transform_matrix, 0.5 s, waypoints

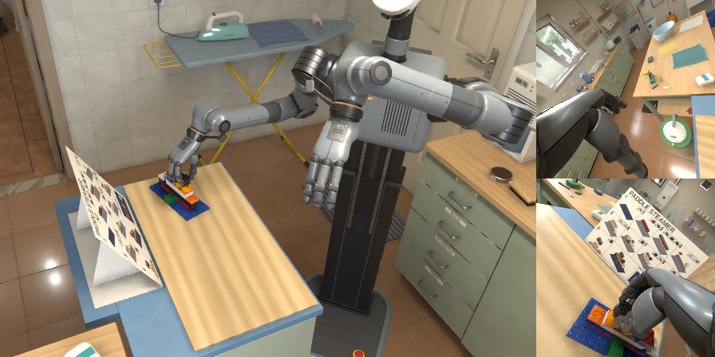R 243 -556 132, 2 2 -100, 88 -48 1, 23, tips 16 24 124, 25 64 125, 6 64 124, -14 43 56. L 592 -44 538, 0 0 -100, -100 0 0, 96, tips 17 13 122, 29 -106 123, 6 -107 125, -18 -107 121. Camera 1415 114 1191, -75 -25 -62, -35 93 5
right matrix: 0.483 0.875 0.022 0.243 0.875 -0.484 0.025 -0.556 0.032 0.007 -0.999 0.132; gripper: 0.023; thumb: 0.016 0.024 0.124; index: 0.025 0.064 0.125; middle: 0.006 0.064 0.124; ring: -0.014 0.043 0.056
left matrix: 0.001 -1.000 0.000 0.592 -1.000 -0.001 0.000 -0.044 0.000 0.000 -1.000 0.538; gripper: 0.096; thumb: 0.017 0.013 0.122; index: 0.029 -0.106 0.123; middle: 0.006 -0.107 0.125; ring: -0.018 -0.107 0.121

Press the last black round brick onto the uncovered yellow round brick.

right matrix: 0.475 0.880 0.029 0.239 0.879 -0.476 0.040 -0.557 0.049 0.006 -0.999 0.128; gripper: 0.008; thumb: 0.019 0.048 0.117; index: 0.024 0.050 0.121; middle: 0.006 0.055 0.121; ring: -0.013 0.043 0.056
left matrix: 0.000 -1.000 0.000 0.592 -1.000 0.000 0.000 -0.044 0.000 0.000 -1.000 0.538
